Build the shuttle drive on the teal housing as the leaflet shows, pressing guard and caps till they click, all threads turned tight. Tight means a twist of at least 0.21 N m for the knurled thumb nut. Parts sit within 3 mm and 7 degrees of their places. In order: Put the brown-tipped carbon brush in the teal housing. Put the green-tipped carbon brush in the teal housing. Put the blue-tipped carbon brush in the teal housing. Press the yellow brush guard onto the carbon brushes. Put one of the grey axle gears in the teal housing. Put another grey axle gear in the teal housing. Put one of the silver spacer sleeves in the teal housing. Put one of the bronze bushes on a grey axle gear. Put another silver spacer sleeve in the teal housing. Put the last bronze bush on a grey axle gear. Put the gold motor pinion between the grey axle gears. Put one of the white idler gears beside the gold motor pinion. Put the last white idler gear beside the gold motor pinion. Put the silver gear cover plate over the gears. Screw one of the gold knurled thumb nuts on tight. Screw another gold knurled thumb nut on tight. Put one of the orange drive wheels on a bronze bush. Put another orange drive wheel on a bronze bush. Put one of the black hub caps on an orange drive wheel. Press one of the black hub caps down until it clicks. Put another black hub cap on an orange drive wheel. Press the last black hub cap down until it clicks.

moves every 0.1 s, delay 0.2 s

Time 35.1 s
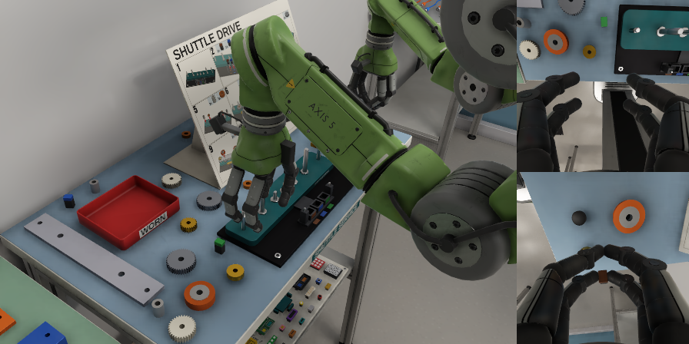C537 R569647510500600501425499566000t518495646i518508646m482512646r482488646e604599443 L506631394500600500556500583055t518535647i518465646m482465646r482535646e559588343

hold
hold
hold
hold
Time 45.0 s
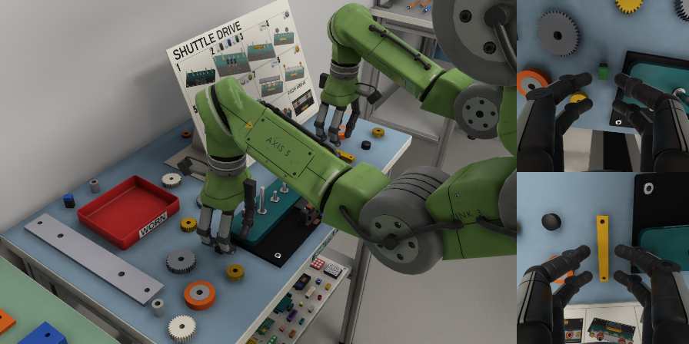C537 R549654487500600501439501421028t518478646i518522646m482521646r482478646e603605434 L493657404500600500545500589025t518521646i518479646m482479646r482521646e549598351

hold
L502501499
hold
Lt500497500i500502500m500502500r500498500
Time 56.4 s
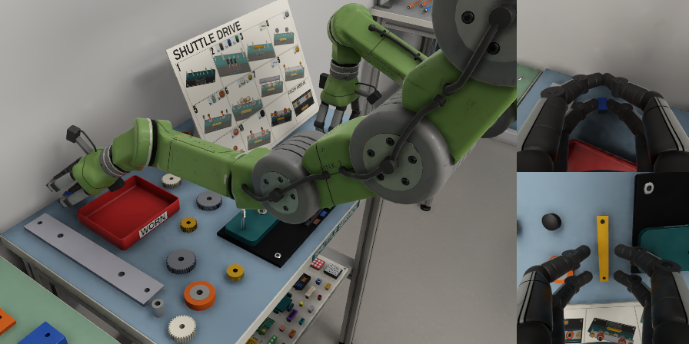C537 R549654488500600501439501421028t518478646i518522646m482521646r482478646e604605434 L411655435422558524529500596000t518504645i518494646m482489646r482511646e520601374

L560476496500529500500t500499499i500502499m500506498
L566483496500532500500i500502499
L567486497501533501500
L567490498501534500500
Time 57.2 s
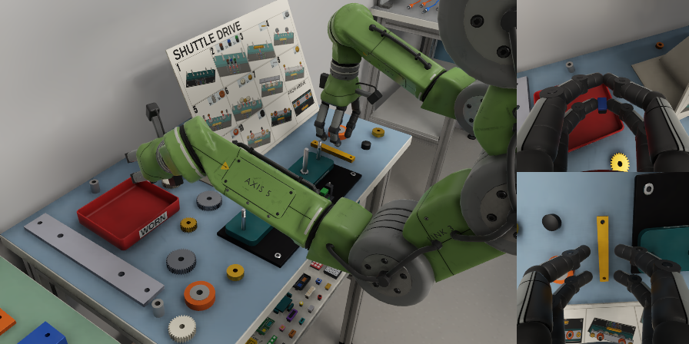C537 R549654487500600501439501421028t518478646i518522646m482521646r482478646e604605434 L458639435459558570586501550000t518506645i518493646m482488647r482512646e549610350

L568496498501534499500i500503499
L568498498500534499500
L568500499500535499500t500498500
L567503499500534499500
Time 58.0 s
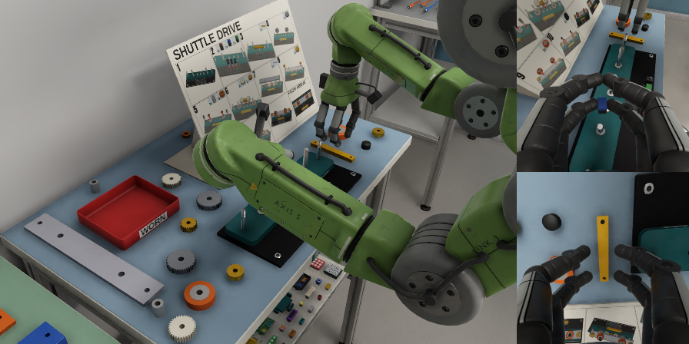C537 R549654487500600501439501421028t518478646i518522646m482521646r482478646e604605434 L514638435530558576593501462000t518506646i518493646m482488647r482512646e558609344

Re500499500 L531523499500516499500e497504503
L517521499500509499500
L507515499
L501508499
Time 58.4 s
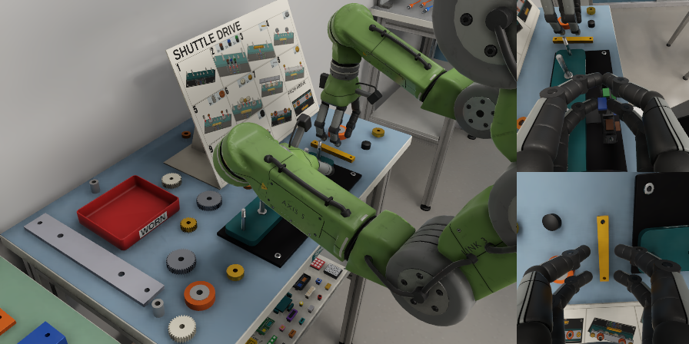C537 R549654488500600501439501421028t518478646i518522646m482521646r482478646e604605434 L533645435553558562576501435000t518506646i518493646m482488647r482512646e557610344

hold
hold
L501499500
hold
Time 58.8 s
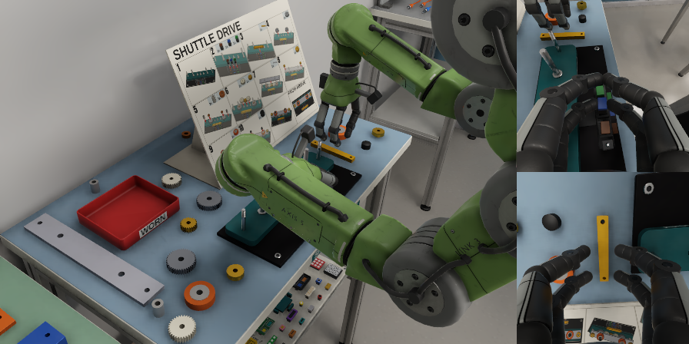C537 R549654487500600501439501421028t518478646i518522646m482521646r482478646e604605434 L535649435555558560574500432000t518506646i518493646m482488647r482512646e557611344

L501499499500498499500
L500499499501496499500
L500498498501495498500
L501498498501495498500
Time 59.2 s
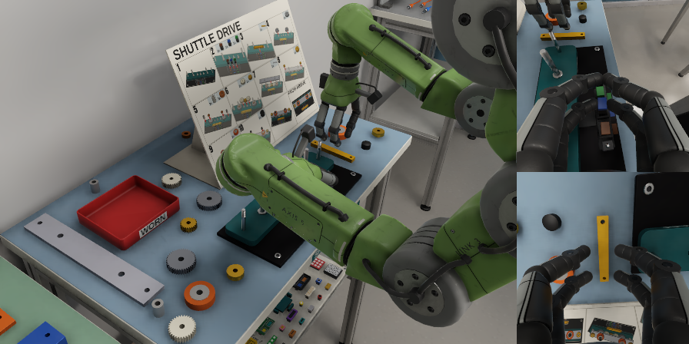C537 R549654487500600501439501421028t518478646i518522646m482521646r482478646e604605434 L535649435555558561574500433000t518506646i518493646m482488647r482512646e557611344

L501499499
L501500499500499500500
hold
hold
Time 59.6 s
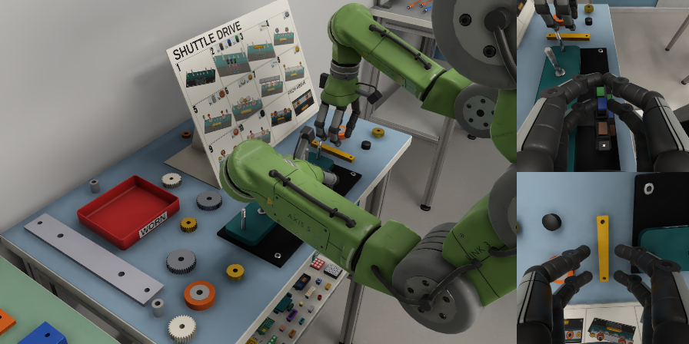C537 R549654487500600501439501421028t518478646i518522646m482521646r482478646e604605434 L535649434552556564578499438000t518506646i518493646m482488647r482512646e559611342

hold
L500501499
L500504499
L500508499
L501510499
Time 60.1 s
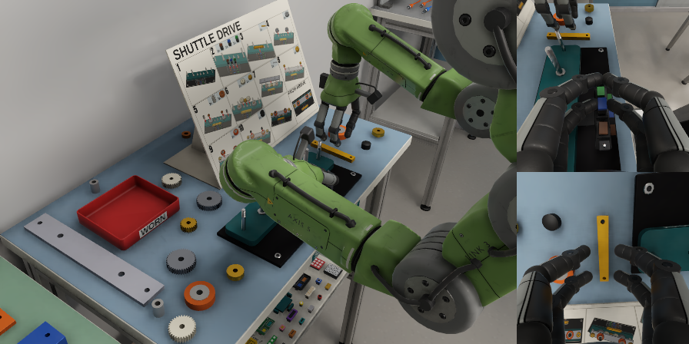C537 R549654487500600501439501421028t518478646i518522646m482521646r482478646e604605434 L535649434552556564578499438000t518506646i518493646m482488647r482512646e559611342

hold
hold
hold
hold
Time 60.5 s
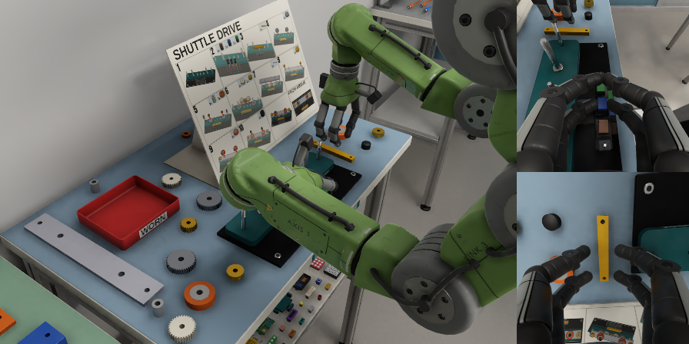C537 R549654488500600501439501421028t518478646i518522646m482521646r482478646e604605434 L535652434552556564578499438000t518506646i518493646m482488647r482512646e559611342

L500503499
L500505500
L500504500
hold
hold
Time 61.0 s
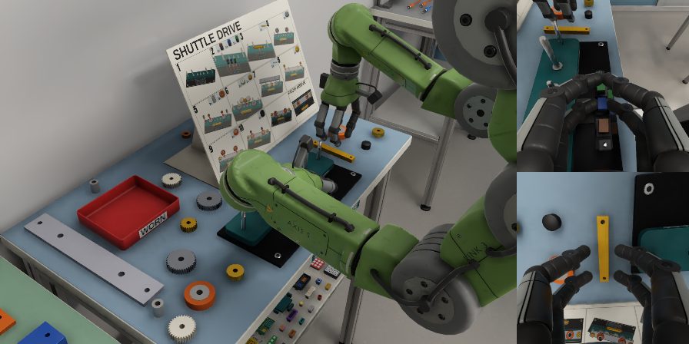C537 R549654487500600501439501421028t518478646i518522646m482521646r482478646e604605434 L535653434552556564578499438000t518506646i518493646m482488647r482512646e559611343

hold
hold
R499505500 L501500499t500499499i500502499m500505498r500495498
R498511500 Lt500506500i500496500m500500499r500501499
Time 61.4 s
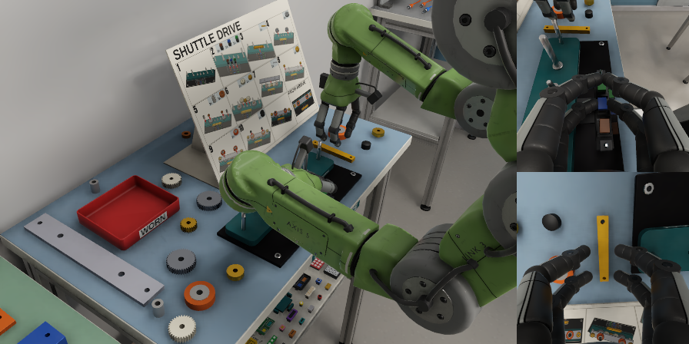C537 R549654487500600501439501421028t518478646i518522646m482521646r482478646e604605434 L534654435552556564578499438000t518506646i518493646m482488647r482512646e559612343

R499518500 L501501499t500512501i500489501m500494500r500506500
R500521500 Lt500513501i500488501m500492500r500508501
R501518500 Lt500509500
R501512499t500502500i500498500m500498500r500503500 L501499499r500504500
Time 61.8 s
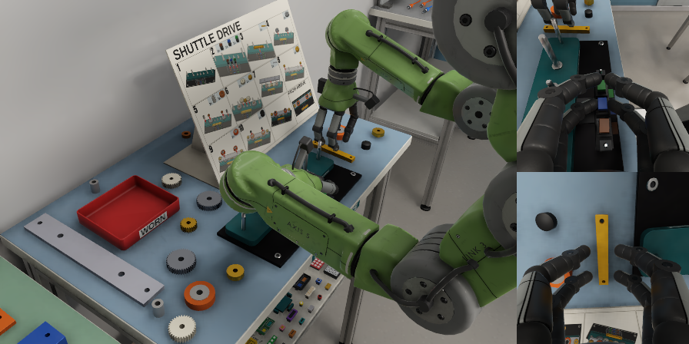C537 R548659488500600501439501421028t518478646i518522646m482521646r482478646e603606435 L535654435552556564578499438007t518511646i518489646m482486646r482514646e559612343

Rt500505500i500496500m500496500r500505500 L501498499i500498500
R500501499i500496500m500496500 L501496499
Rt500505500i500496500m500496500r500505500 L500491500
Rt500505500i500496500m500496500r500505500 L499484499
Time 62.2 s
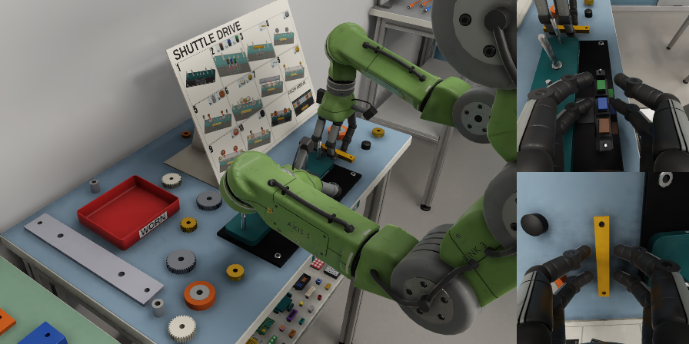C537 R548664488500600501439501421024t518480646i518520646m482520646r482480647e604607434 L535654434552556564578499438024t518520646i518480647m482479647r482520647e559611343

Ri500496500m500496500r500505500 L495474497498501502500
Rt500505500i500496500m500496500r500505500 L487467493495501504500t500503500i500497500m500497500r500503500
Rt500505500i500495500m500501500r500501500 L472470485490503509500t500504500i500496500
Rt500505498i500492497m500492497r500508497 L457479476485504513500t500502500i500497500
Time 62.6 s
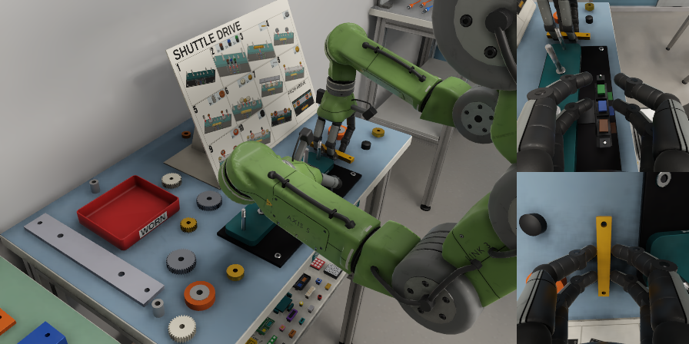C537 R548664488500600501439501421016t518486646i518518646m482516647r482486647e603607434 L534648434552557564578499438025t518520646i518480647m482479647r482520646e559610343

Rt500516491i500474488m500474487r500526487 L447488471482504516500t500506500i500494500m500494500r500506500
Rt500526483i500460475m500459474r500539474 L444497470481504517500t500503500i500497500m500497500r500503500
Rt500529481i500457471m500457470r500542469 L444503469480505518500t500507500i500493500m500493500r500508500
Rr500541470 L444506469481505518500t500502500i500497500m500498500r500503500
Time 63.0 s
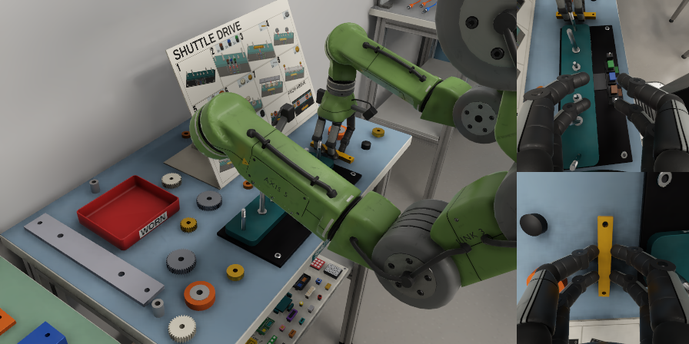C537 R548664488500600501439501421011t518489646i518516646m482515646r482488646e603607434 L518639425543575550576500434033t518525646i518476647m482476647r482524647e552606348

Ri500458472r500541471 L445509469481505519500t500507500i500493500m500493500r500507500
L446511470482505519500i500494500m500494500r500505500
Re500499500 L450514472483505519500r500505500e485502509
L455516474485504517500
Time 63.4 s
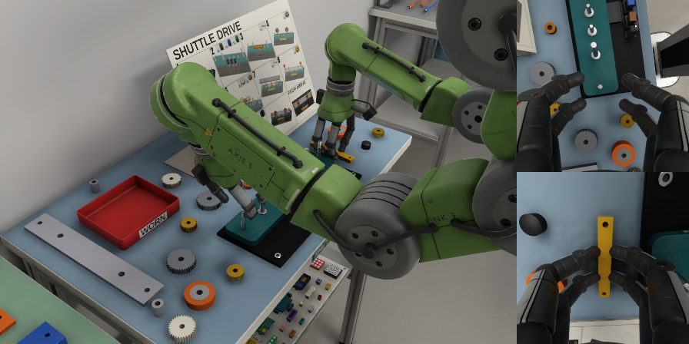C537 R548664488500600501439501421009t518490645i518515645m482514645r482489645e604608434 L495642411526593526571500430045t518531646i518470647m482470647r482530647e542602354

L465518479489503514500
L475519484492502511500
L486516491495502507500
L494512495497501504500
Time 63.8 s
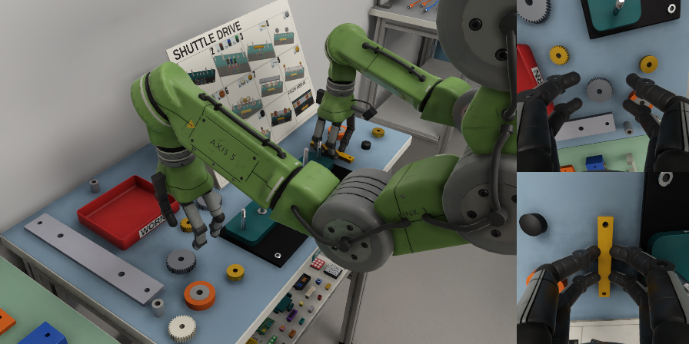C537 R548664488500600501439501421009t518490645i518515645m482514645r482489645e604607434 L476649400506600505567500426054t518535646i518465647m482465647r482535647e536604357

L498506498
L500503499
hold
hold
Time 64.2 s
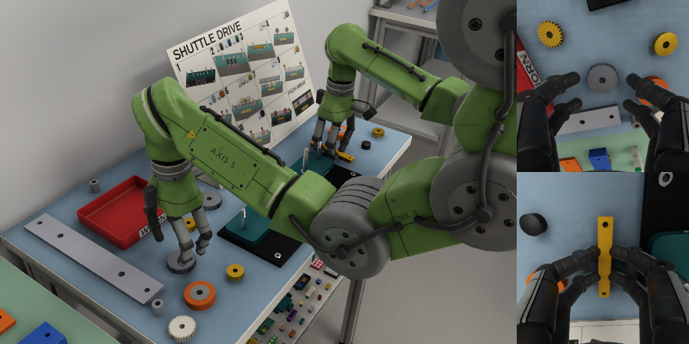C537 R548664488500600501439501421009t518490645i518515645m482514645r482489645e604607434 L472654398500600500566500425054t518535646i518465647m482465647r482535647e536606357

R501493499
R501484498500501500500
R498472491500506500500
R495463481500514500500
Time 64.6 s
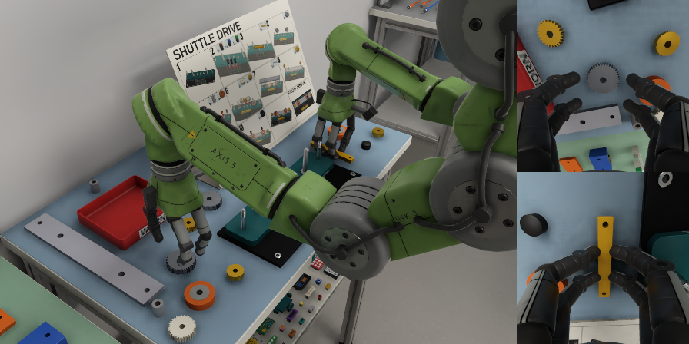C537 R548663488500600501439501421009t518490645i518515645m482514645r482489645e604607434 L472654398500600500566500425054t518535646i518465647m482465647r482535647e536606357

R492460467500524501500
R490462456499533501500
R489468449499538500500
R488474448499540500500e508481491
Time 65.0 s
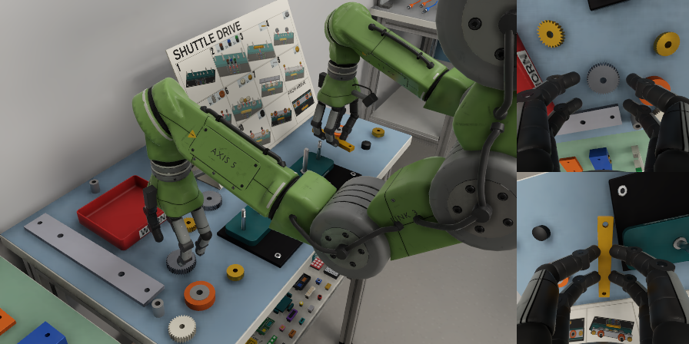C537 R546650481500600502425501434009t518490645i518515645m482514645r482489645e605602432 L472654398500600500566500425054t518535646i518465647m482465647r482535647e536606357

R487479448499540500500
R487483448499541500500
R488490448499541500500
R488496448499540501500e503491498
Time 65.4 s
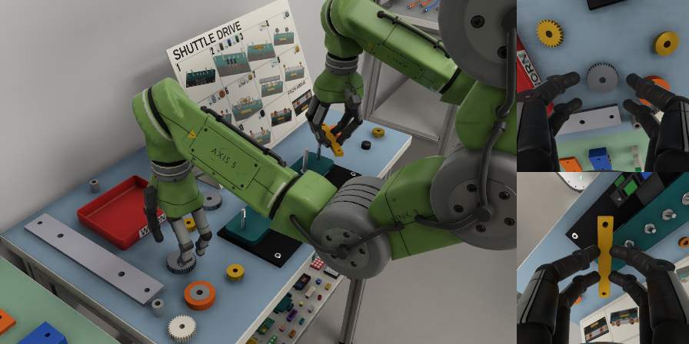C537 R541639460500600502402500482009t518490645i518515645m482514645r482489645e610594427 L472654398500600500566500425054t518535646i518465647m482465647r482535647e536606357

R489509453499536501500e501501499
R491521460499530501500e500506500
R495529474499520501500e500509500 Le499500500
R497529486499511501500e501511500 Le500498500
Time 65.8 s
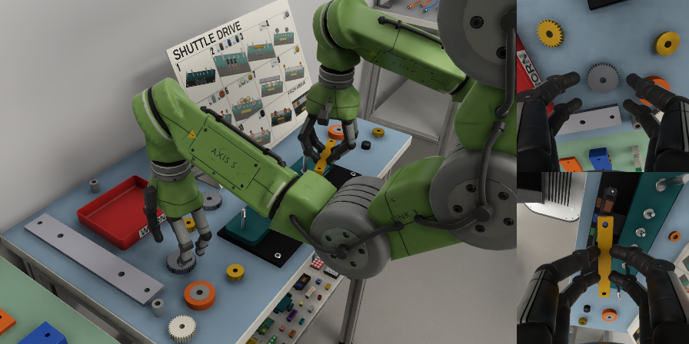C537 R537638440500600502407499535009t518490645i518515645m482514645r482489645e611590427 L472654398500600500566500425054t518535646i518465647m482465647r482535647e536606357

R499524495
R501515498
R502507499
R501502499
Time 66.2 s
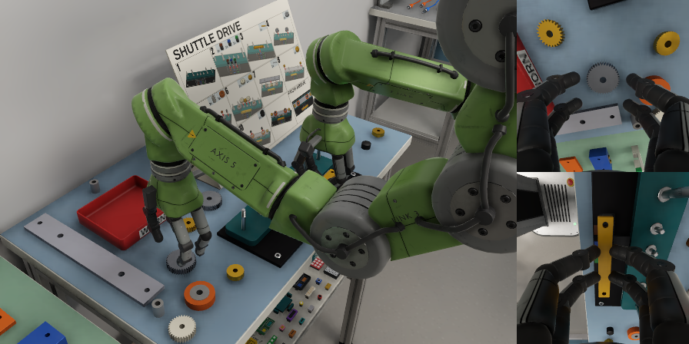C537 R535649433501600502415500553009t518490645i518515645m482514645r482489645e611594427 L472654398500600500566500425054t518535646i518465647m482465647r482535647e536606357

hold
hold
R499500502499501500500
R498500504498501499500
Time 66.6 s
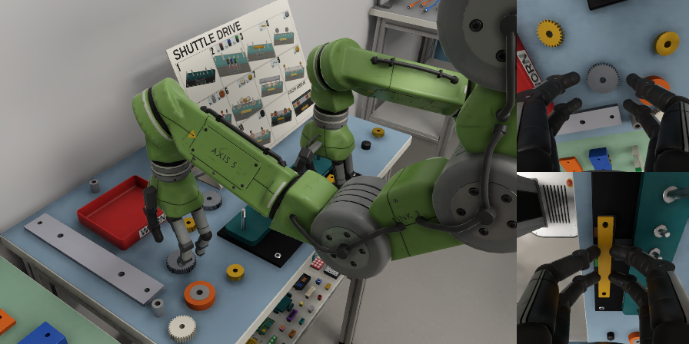C537 R535651433500600501415499553009t518490645i518515645m482514645r482489645e612594426 L472654398500600500566500425054t518535646i518465647m482465647r482535647e536606357

R498500503498501499500
R500501501
R501503500
R501506500
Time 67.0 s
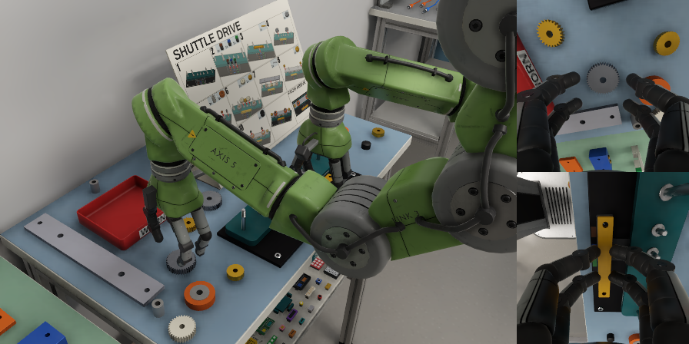C537 R534651434501600499416502554009t518490645i518515645m482514645r482489645e610594427 L472654398500600500566500425054t518535646i518465647m482465647r482535647e536606357

R501505500
R501504499
R501507499
R501509500
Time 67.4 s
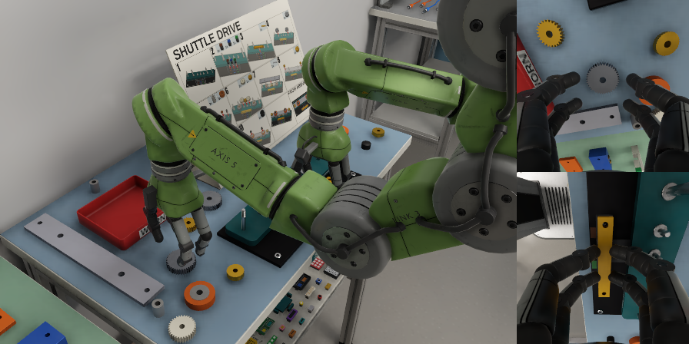C537 R534653434501600499416501554009t518490645i518515645m482514645r482489645e610595427 L472654398500600500566500425054t518535646i518465647m482465647r482535647e536606357

R501511500
R501513500
R501513500i500459473m500459473
R501511500
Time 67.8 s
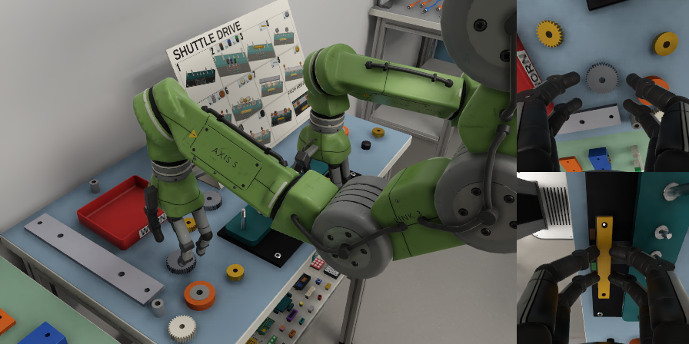C537 R534654434500600499416500554009t518490645i518515645m482513645r482489645e610596427 L472654398500600500566500425054t518535646i518465647m482465647r482535647e536606357

R501505500
R501499500
R501496500
R501494500 L501499500
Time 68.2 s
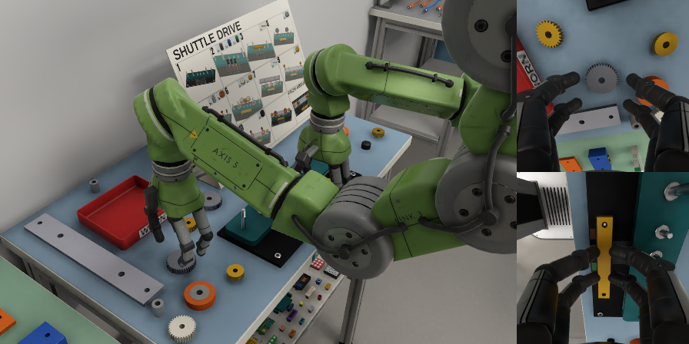C537 R534654434501600499416501554009t518490645i518515645m482514645r482489645e610596427 L472654398500600500566500425054t518535646i518465647m482465647r482535647e536606357

hold
hold
hold
hold
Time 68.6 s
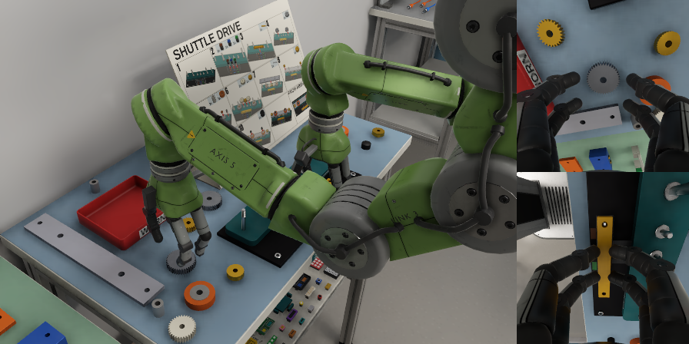C537 R534654434502600499416502554009t518490645i518515645m482514645r482489645e610595427 L472654398500600500566500425054t518535646i518465647m482465647r482535647e536606357

R500496500t500522488i500467482m500466481r500533480 L502504500
R501497500t500508497i500488496m500487496r500513495 L502511500
R501498500t500499500i500501500m500501500r500501500 L502518500
R501499500r500499500 L501521500
Rt500499499i500501499m500501499r500499499 L501518499
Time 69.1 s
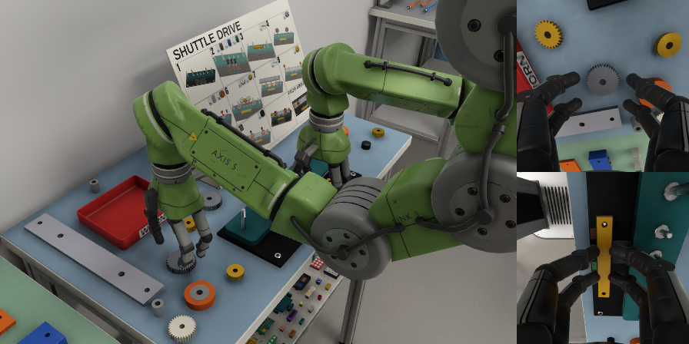C537 R534654434501600499416501554010t518489645i518515646m482514646r482488646e610595427 L472656398500600500566500425054t518535646i518465647m482465647r482535647e537607357

R501498500t500499499i500501499m500501499r500499499 L500512499t500497500i500503500m500503500r500497500
R501493500t500494500i500505500m500505500r500494499 Lt500495500i500505500m500505500r500495500
R503487500i500504501m500503501r500495500 L501501500i500505500m500505500r500495500
R513483505t500491501i500508501m500508501r500491500 Lt500495500i500506500m500505500r500495500
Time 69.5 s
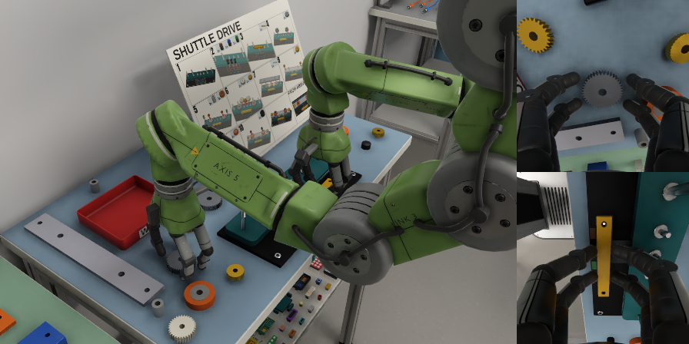C537 R534653434501600499416501554015t518486645i518517645m482516645r482485646e610595427 L472664398500600500566500425053t518534646i518465647m482466647r482535647e537608357

R526482512501501500500t500495501i500504501m500504501r500495501 Lt500495500i500506500m500506500r500495500
R538485519t500492501i500508501m500508501r500492501 Lt500495500i500506500m500506500r500495500
R544490522501501500500t500496500i500503500m500503500r500496500 Lt500495500i500506500m500506500r500495500
R542496521501501500500t500492500i500508500m500508500r500492500 Lt500495500i500506500m500506500r500495500
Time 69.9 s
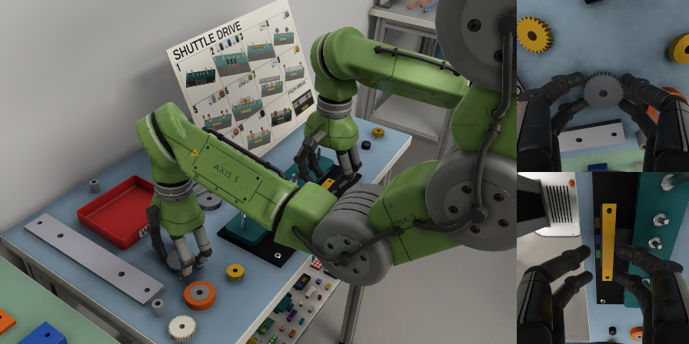C537 R539647436501600500416501554030t518478646i518524646m482523646r482478646e615592426 L472664398500600500566500425040t518528646i518471647m482472647r482529647e537609357

R534501517t500491500i500508500m500509500r500491500 Lt500501500i500506500m500501500r500495500
R522506511501501499500i500506500 Lt500497499i500506498m500506498r500495499
R511508505 Lt500491497i500513495m500514495r500488496
R504506502t500499500 Lt500485495i500519492m500521492r500481493
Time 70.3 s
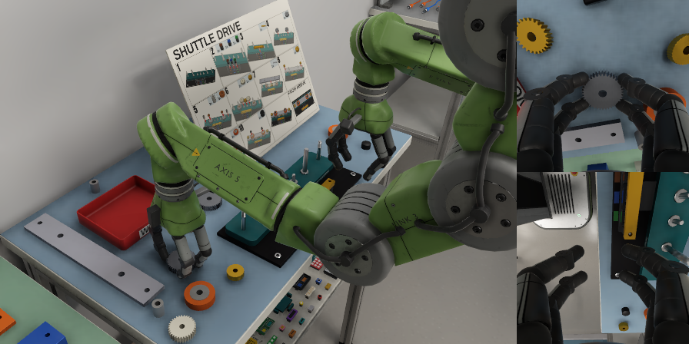C537 R554644445499600500417499555047t518469647i518532647m482530647r482470647e628590422 L472664398500600500566500425033t518525647i518476648m482475648r482525647e537609357

Lt500485495i500520493m500521493r500480493
Lr500480493
hold
hold
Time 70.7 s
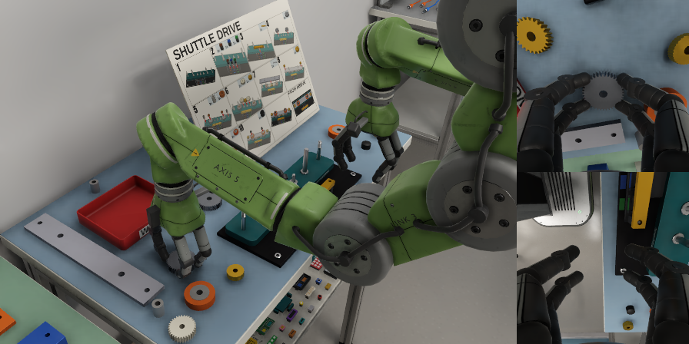C537 R557647447501600501417500556053t518465647i518534647m482535647r482466647e629591420 L472664398500600500566500425029t519523646i518478646m482477646r482524646e537609357

hold
hold
R502500499
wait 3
L501493499
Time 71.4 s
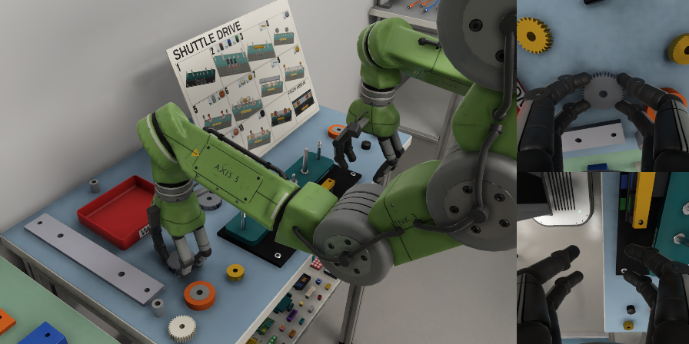C537 R557647446500600501417500556053t518465647i518534647m482535647r482466647e629591420 L472664398500600500566500425029t519523646i518478646m482477646r482524646e537609357

L503484501
L511473508
L521465516
L532463525
L540466532
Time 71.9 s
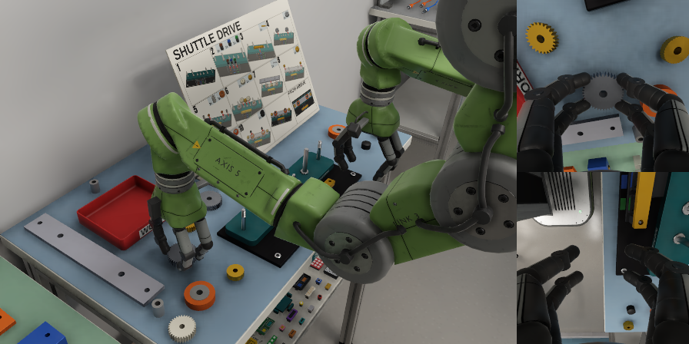C537 R557647446501600501417500556053t518465647i518534647m482535647r482466647e629591420 L474659399500600500566500425029t519523646i518478646m482477646r482524646e538607357

L545471536
L546475537
L544480535
L540485531
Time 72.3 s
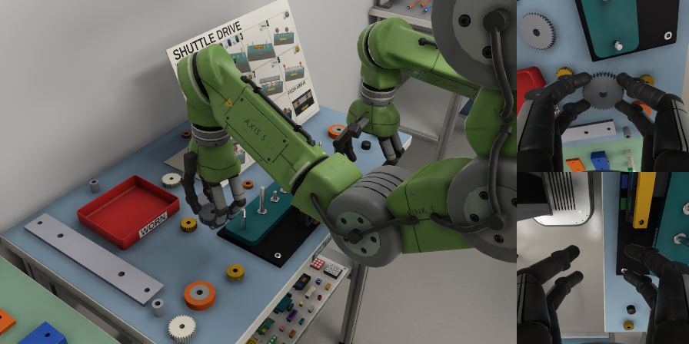C537 R557647446501600501417500556053t518465647i518534647m482535647r482466647e629591420 L488645411499600500566501425029t519523646i518478646m482477646r482524646e542602359

L532492525e505495508
L525499519e503500506
Re500500500 L514506511e502504504
L506508503
